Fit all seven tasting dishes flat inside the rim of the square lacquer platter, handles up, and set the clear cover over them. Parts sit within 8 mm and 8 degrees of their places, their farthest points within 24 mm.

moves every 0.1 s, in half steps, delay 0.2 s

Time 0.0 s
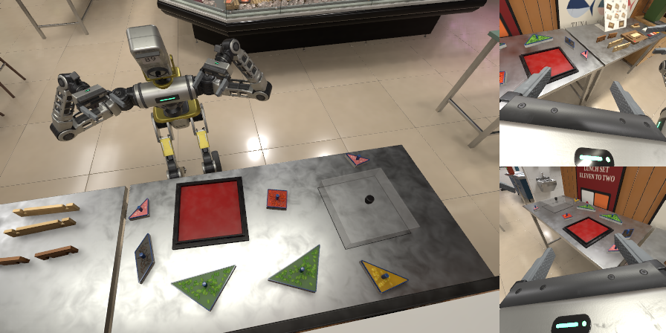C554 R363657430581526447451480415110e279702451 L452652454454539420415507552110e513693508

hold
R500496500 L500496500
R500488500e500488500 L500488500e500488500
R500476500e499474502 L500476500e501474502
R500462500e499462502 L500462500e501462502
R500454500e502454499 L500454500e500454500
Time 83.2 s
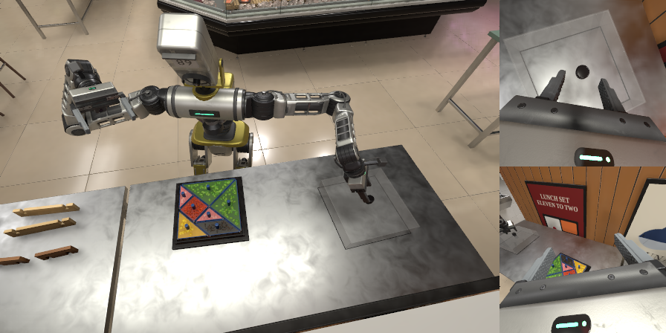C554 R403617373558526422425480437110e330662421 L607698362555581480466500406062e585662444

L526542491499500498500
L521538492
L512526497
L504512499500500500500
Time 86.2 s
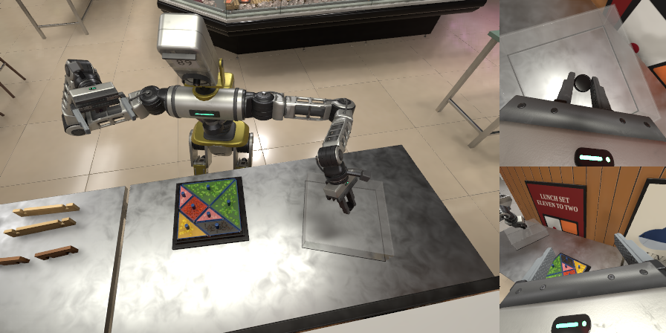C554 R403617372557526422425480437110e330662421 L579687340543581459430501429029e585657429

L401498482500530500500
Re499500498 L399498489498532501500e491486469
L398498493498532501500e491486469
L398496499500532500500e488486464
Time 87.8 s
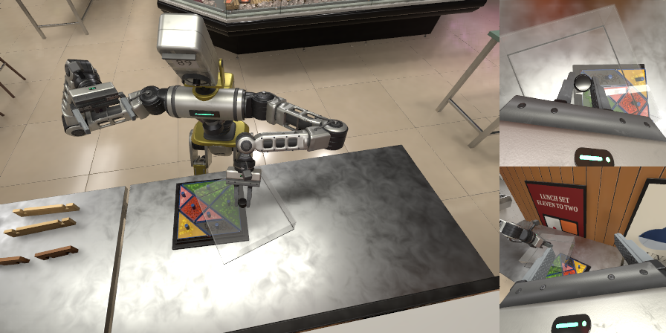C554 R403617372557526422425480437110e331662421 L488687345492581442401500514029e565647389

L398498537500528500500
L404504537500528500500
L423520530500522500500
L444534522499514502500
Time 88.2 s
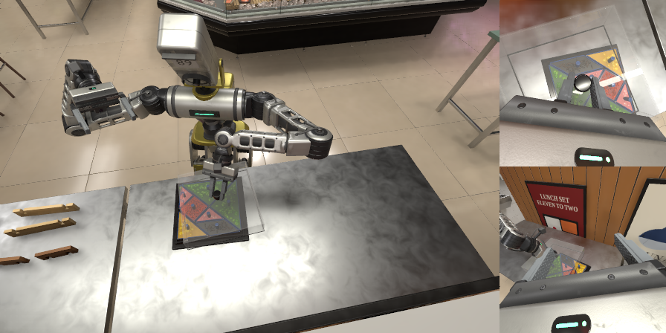C554 R403617372557526422425480437110e331662421 L465688354480581445406501535029e550643377

L472536512501508502500e473516487
L493528504e493510496
L502514501500500500500e502506499
L502504501e500502500
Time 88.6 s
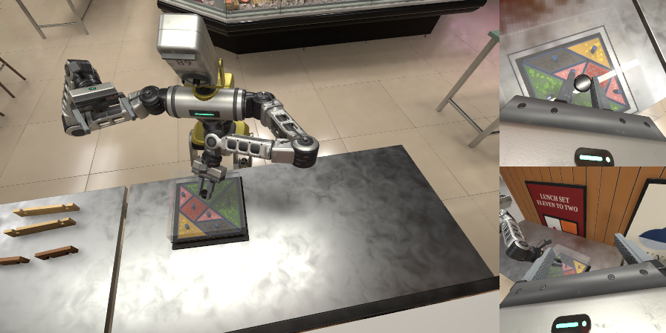C554 R403617372557526422425480437110e331662421 L455695357474581447410500544029e539646371

Le498498501
hold
hold
L500502500
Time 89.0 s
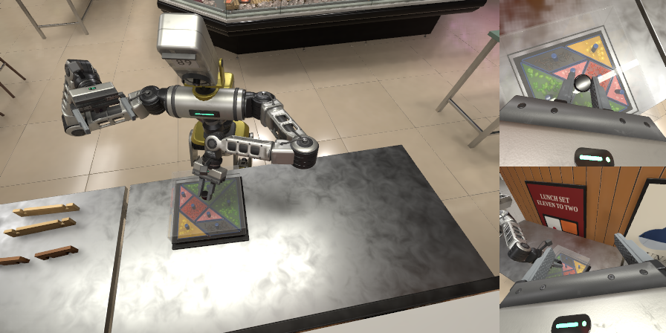C554 R403617372558526422425480437110e331662421 L455696357474581447410500544029e539646370

L500506500498500501500
L501510502
L501512502
L501516502
L498518501
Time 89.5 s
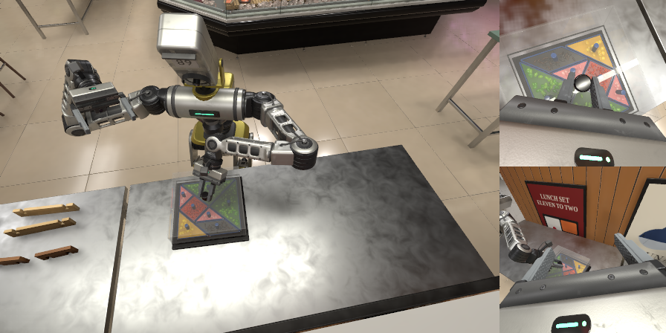C554 R403617372558526422425480437110e330662421 L455698357474581447410500544029e539648370

L499518502
L501516502
L501512502
L500506500
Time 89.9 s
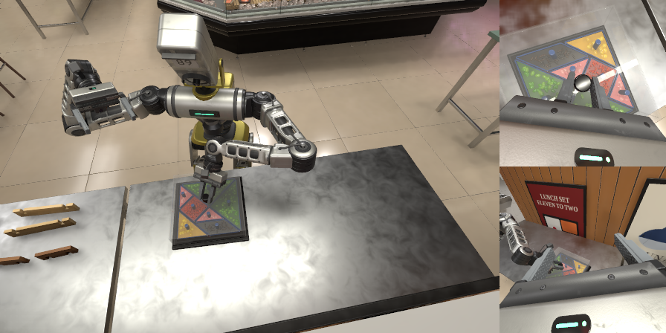C554 R403617372557526422425480437110e330662421 L455702357474581447410500544029e539650370

L500502500
hold
hold
L500500500500500500533
hold
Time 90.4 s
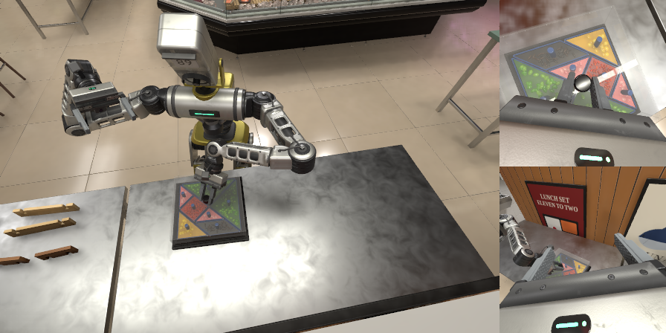C554 R403617372558526422425480437110e330662421 L455704357474581447410500544029e539652369

hold
hold
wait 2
L502490501
L505476503
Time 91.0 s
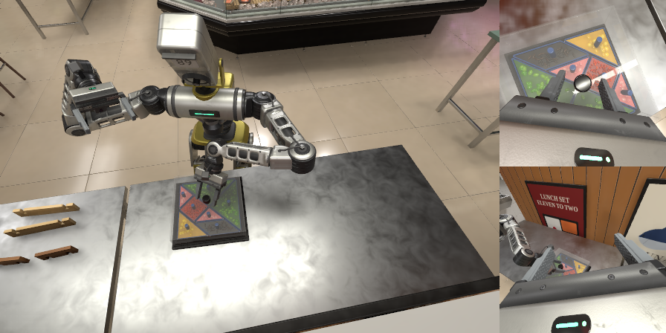C554 R403617373558526422425480437110e330662421 L455704357474581447410500544062e539652369

L510458506
L518444505500500500540e519464515
L534434503500500500540e541458528
L551430498500500500530
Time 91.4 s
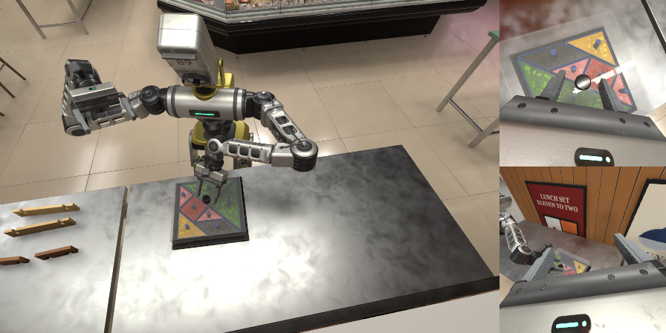C554 R403617372558526422425480437110e330662421 L456699358474581447410500544062e540649370

L564434490
L569442487
L563452489
L552462492
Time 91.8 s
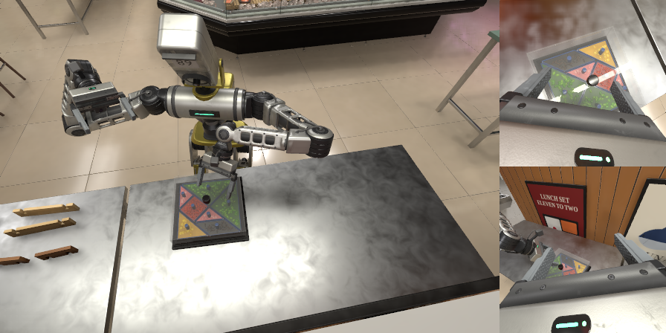C554 R403617373558526422425480437110e331662421 L467684358474580447410500544110e553642379

L537474492
L525482493
L512490497
hold
